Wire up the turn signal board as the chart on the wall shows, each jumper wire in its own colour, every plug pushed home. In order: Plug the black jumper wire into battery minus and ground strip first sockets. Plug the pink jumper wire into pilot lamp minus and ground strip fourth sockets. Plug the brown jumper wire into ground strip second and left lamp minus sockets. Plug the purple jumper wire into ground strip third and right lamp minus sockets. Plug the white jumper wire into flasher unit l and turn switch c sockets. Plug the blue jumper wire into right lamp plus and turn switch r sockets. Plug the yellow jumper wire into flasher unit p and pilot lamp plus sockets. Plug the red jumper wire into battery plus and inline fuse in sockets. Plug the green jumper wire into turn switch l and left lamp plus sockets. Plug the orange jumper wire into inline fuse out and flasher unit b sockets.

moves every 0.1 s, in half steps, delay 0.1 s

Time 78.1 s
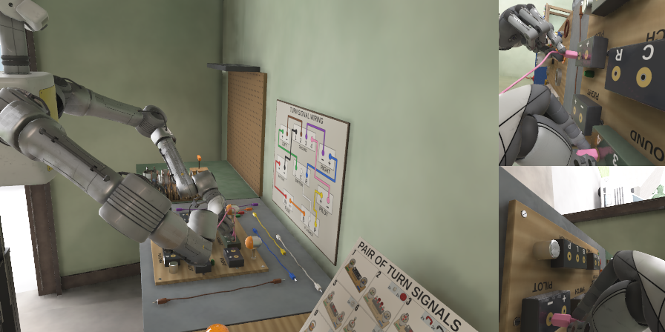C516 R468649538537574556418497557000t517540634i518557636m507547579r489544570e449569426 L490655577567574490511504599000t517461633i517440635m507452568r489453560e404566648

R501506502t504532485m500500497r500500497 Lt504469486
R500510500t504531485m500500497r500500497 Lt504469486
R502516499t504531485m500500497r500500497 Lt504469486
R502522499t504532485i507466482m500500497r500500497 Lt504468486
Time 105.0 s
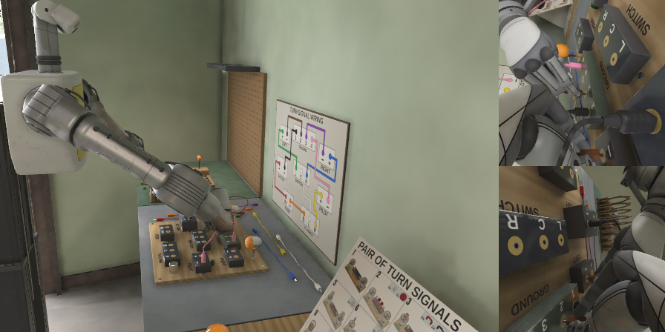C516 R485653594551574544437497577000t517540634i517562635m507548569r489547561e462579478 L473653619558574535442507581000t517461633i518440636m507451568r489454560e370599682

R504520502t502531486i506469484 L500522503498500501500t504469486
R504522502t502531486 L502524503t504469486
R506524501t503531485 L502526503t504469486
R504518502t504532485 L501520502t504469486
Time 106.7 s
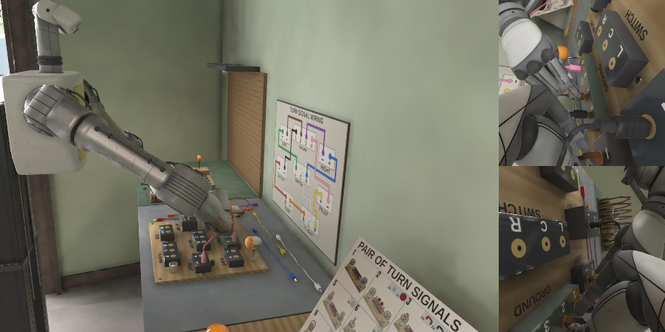C516 R483651592551574544437498578008t516534634i517568635m507548569r489546562e464573475 L470650618557574535442507581009t516467634i517433636m507452569r489454562e368598683

R470452472m499499507r500499506 L466452478t499507500i500492500m500502506r500502507
R475462479i500502500m499500507r500499505 L473462483t500503500i500497500m500500507r500501505
R482472486m500500506r500498504 L482472489m500500506
R490486493r500499502 L488484494
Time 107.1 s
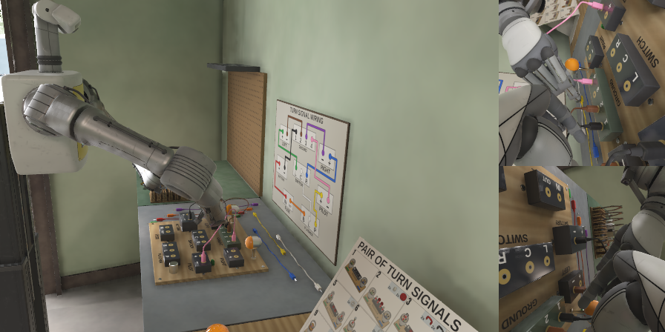C516 R477642587551574544437498578021t514525634i516577635m506547578r489544570e467563471 L464642614558574535442507581021t514476634i517423635m507454577r489457570e368595686

Rm500500502 L495494496r500500501
Lm500500501
hold
hold
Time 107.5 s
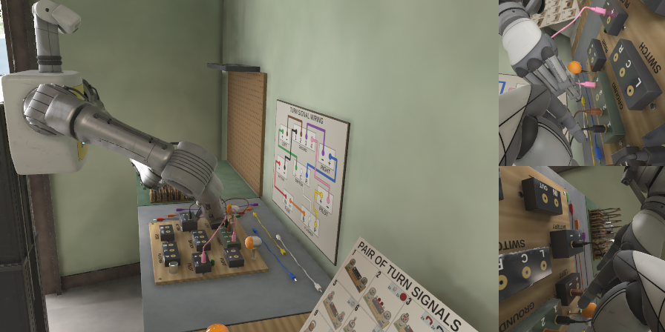C516 R477641587551574544437498578021t514524634i517577635m507547580r489543571e467563471 L463641614557574535442507581021t514475634i517423635m507453580r489457571e368595686

hold
R496494501500498500500 L500494500498496501500
R494490502500494500500 L500488500498492504500
R494482502500490500500 L501478502496486505500
R491478502500486500500 L504470502493480508500
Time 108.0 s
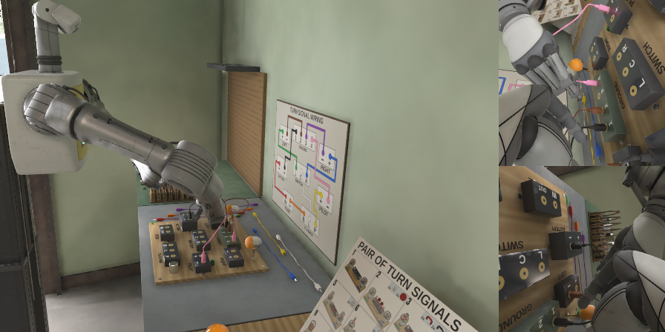C516 R476639587549574546434497575021t514524634i517577635m507547580r489543571e467562470 L464639614554576537437507578021t514475634i517423635m507453580r489457571e370595685

R488470504500480500500 L506460505490474510500
R485466506502476499500 L506454508488470511500
R485464506502476499500 L506452508488468511500
R483464507500476500500 L508454507487466512500
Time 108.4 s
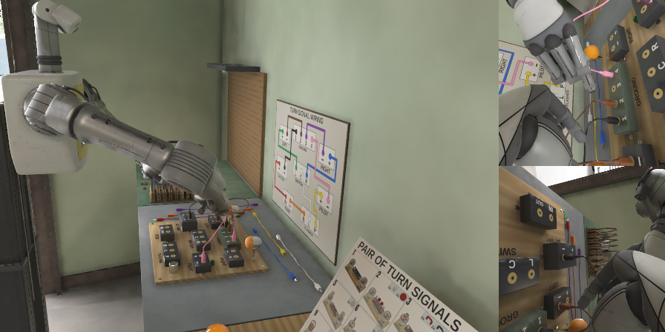C516 R473633589542574553423498564021t514524634i517577635m507547580r489543571e467561469 L465630616540583539422508563021t514475634i517423635m507453580r489457571e375595683

R484466509500476500500 L509460513487466512500
R483472510502476499500 L513466521485466511500e532496489
R482478509502480499500 L516478528484464509500e524496492
R480482510500482500500 L519488533483464507500
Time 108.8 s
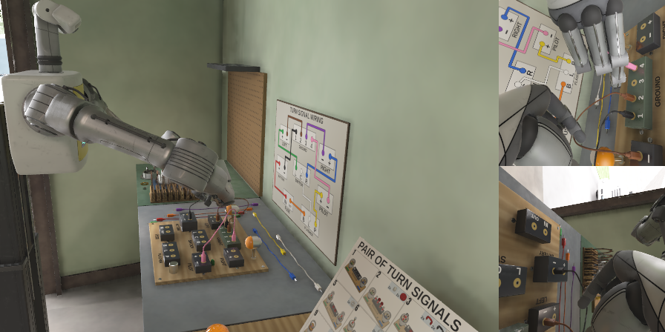C516 R470627591533573560414498551021t514524634i517577635m507547580r489543571e468560470 L467624620523590537409506541021t514475634i517423635m507453580r489457571e381595681

R478486511500482500500 L520496537485466506500
R478490511500484500500 L522502541484466505500
R478492511499484498500 L524506542484466505500
R479492513499484498500 L522506543482466503500
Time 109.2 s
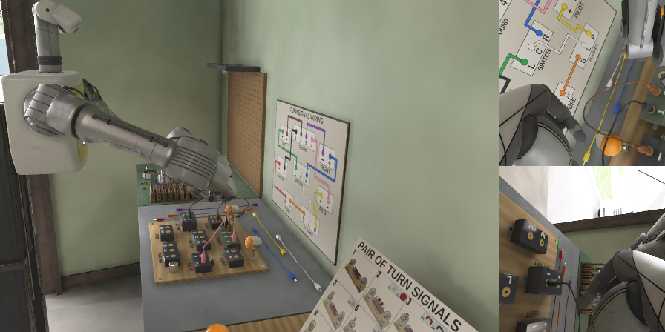C516 R466625593526573563408498540021t514524634i517577635m507547580r489543571e469559474 L471625628510595530401505516021t514475634i517423635m507453580r489457571e382596679

R479492513502484499500 L522506543483466500500
R478492511502484499500 L522506543483466500500
R477492509500484500500 L522506543483466500500
R478492511500486500500 L520506545483466497500
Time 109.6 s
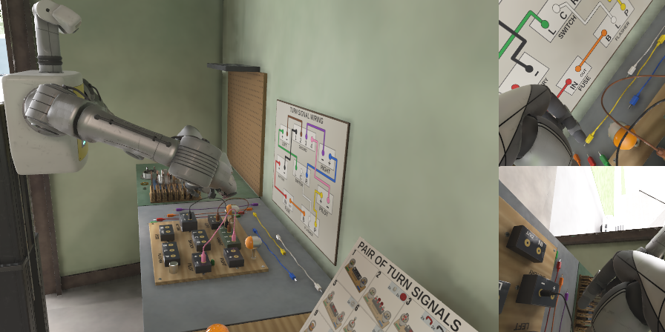C516 R461623596519573566404499529021t514524634i517577635m507547580r489543571e470560477 L476626637503598518401505491021t514475634i517423635m507453580r489457571e381599677

R478492511500486500500 L520506545482466496500
R478490511500484500500 L519508543482466496500
R478490511500484500500 L519508543484466495500e501508492
R479492513502484499500 L520506545485466493500
